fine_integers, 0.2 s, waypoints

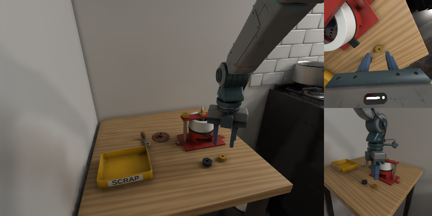R 503 -128 72, 0 0 -100, -55 -84 0, 40. Camera 93 159 407, 90 -18 -41, -22 -98 -4
50270,-12801,7208,30076,-8995,-46,4027

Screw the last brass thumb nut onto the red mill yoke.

50026,-12984,4471,31189,-3560,-37,4027
